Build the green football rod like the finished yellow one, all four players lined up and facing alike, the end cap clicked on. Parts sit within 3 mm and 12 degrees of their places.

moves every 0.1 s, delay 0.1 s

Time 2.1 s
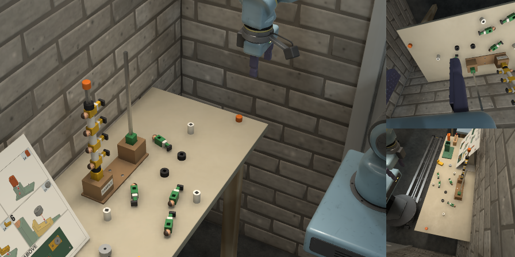C539 R544703554501600500452500412072e614621529

hold
R497505501499501499500
R493512504498502498500
R485523508497504496500
R479532512497506494500
R474541515495507492500
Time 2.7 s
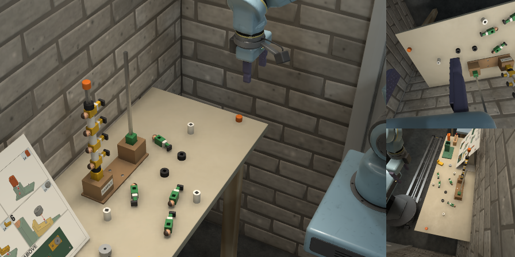C539 R540710556505600496448500415072e608622534

R472546516494508491466
R471547517494509492500
R470548517494509492500
R470548517493509492500
R469548517493509492500
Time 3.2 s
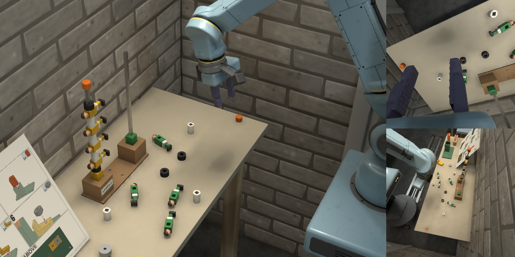C539 R524735565520597483435500424039e579635553

R470548517493509492500
R470548516492508493500
R470547516492508494500
R471547517492509494500
R475542514493508494500
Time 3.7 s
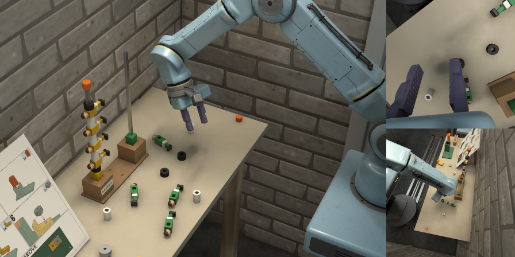C539 R507761574529589465424500435038e554662570

R481534511495506496500
R488524506497503498500
R494517503
R498510501
hold
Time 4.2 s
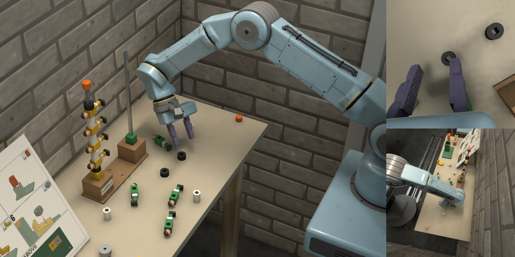C539 R500776578532585457419500441038e544684577

R500500500
hold
R500500500500500500497
R500506498
R499515495
R499521494500501500500
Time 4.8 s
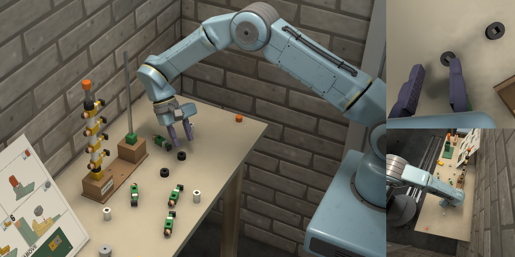C539 R500778578531585457419500441035e544685577

R500520496
R501515498
R501510500500500500479
R501505501
R501501501
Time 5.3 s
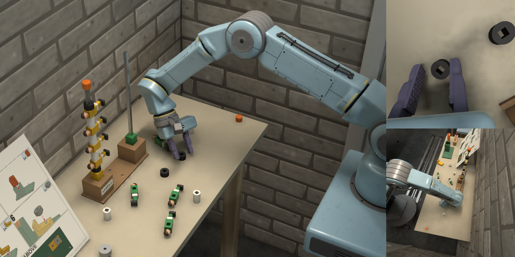C539 R500787576531585457419500442035e542691577

hold
hold
R500498500
R500490500
R500479501500501500500
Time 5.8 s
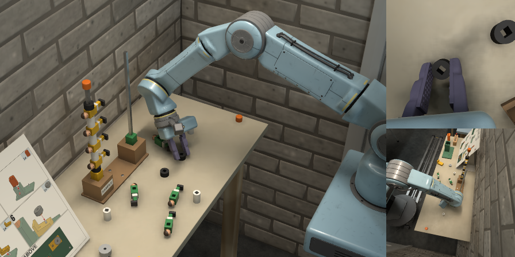C539 R500787576531585457419500442023e542690577

R498466501500506500500
R495456501499512500500e515471501
R491448502499521500500e518467501
R487445502499529500500e520465498
R485444503500533500500e521464495
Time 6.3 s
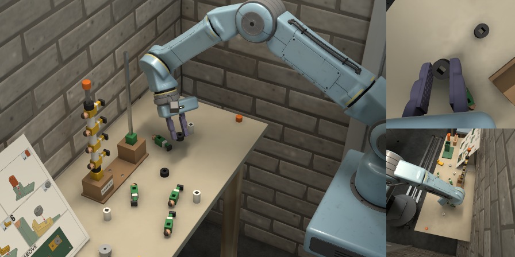C539 R498767577522585452409500458023e548677577

R484444504500534500500
R484445505499535500500
R484447505499535500500
R484446505500536500500
R484447505500535500500
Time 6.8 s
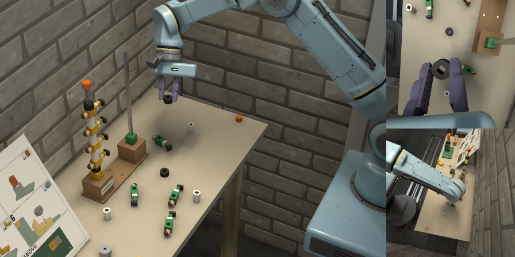C539 R489737579488585448402500522023e559658571

R484448506500536500500
R484447507500536500500
R484449506500535500500
R483453506500534500500
R484465504500527501500
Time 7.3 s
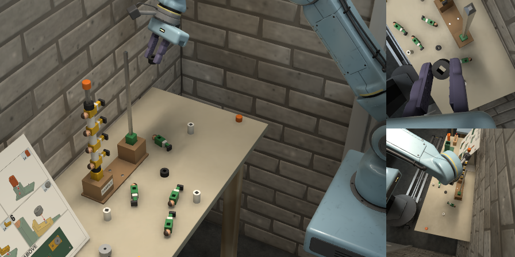C539 R480708583459585467438500578023e567643557

R485479502500519501500
R486493501500510500500
R488503499500504500500
R494505499
hold
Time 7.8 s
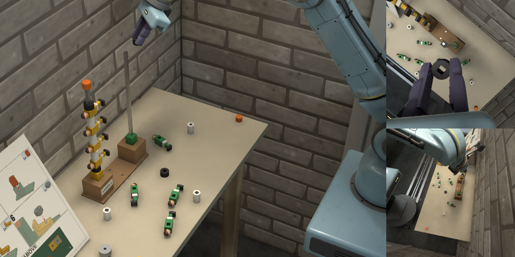C539 R473698584450585481465500594023e566642550

R500500500
hold
R499501500
R496501499
R491503497
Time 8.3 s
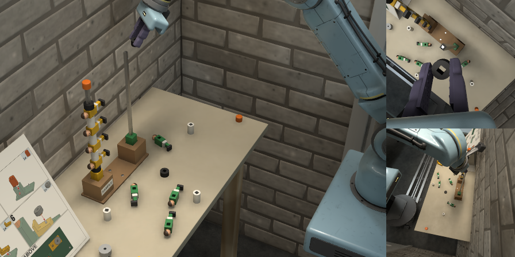C539 R472699584450585481465500594023e565643550

R488504497
R487504497
R490503498
R493503498
R497505499
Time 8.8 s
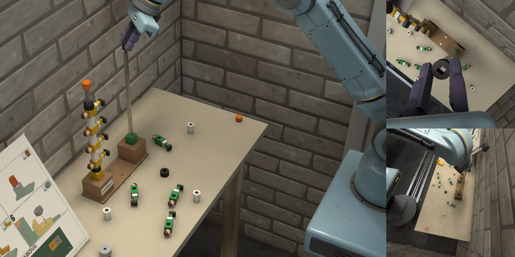C539 R466701583450585481465500594023e561646551

R499510499
R500519500
R500527500
R499538500
R500547500
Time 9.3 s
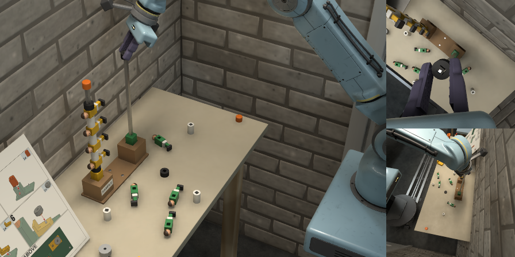C539 R466709582450585481465500594023e559648551

R500552500
R500550500
R501551500
R500551500
R500551501
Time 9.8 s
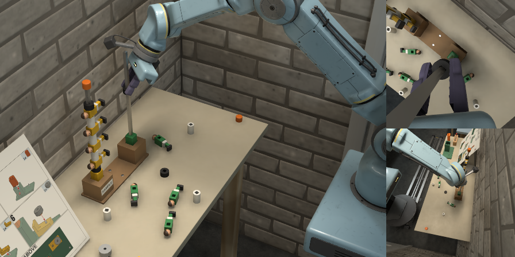C539 R466736582450585481465500594023e553655556

R500550500
R500546500
R501542500
R501530500
R500518500500500500510
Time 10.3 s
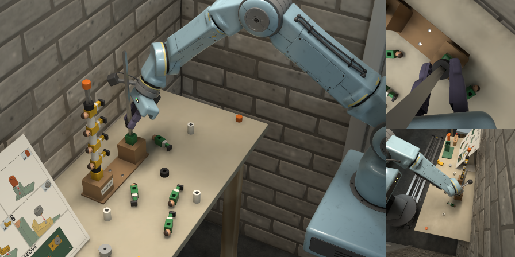C539 R466762582450585482465500594023e547667563

R500508501
hold
hold
hold
hold
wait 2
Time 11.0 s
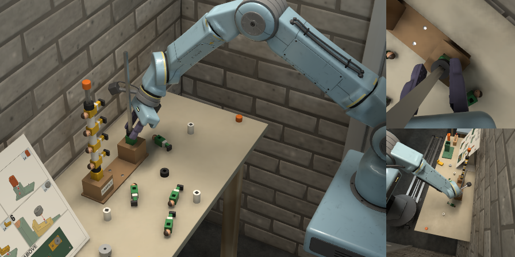C539 R466767582450585482465500594033e546670565

R505493504
R512486508
R519481512500503499500
R521481514500507498500e517479501
R520489517501516496500e510483492
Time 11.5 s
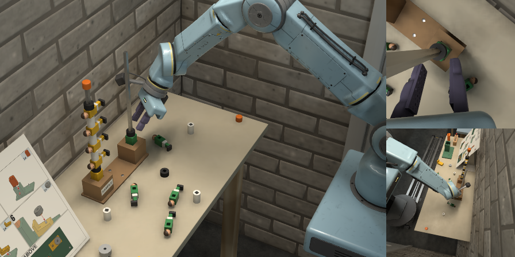C539 R471761586451585483468500595033e549665565

R518502518501527494500
R514514515500535491500
R514520515499541490500
R516524513499543492500
R518526509499542494500
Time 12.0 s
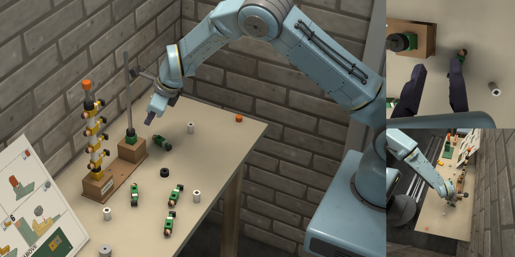C539 R481765595461592510527501596033e546662552

R518525506499536496500
R514522502500527498500
R510518501500515500500
R505514500500506500500
R502508500
